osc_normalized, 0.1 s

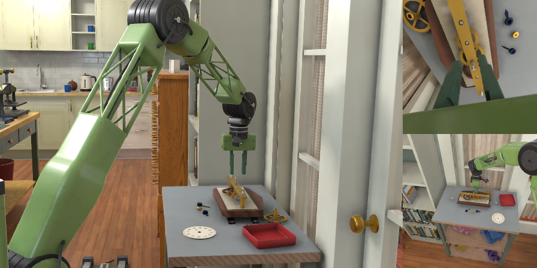R 848 74 131, -1 -1 -100, -76 65 0, 30. Base. Camera -353 -889 526, 72 68 -16, 69 -72 1

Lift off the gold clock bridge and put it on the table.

[0.003, 0.004, -0.055, 0.000, 0.000, 0.000, 0.41, 0.000, 0.000, 0.000]
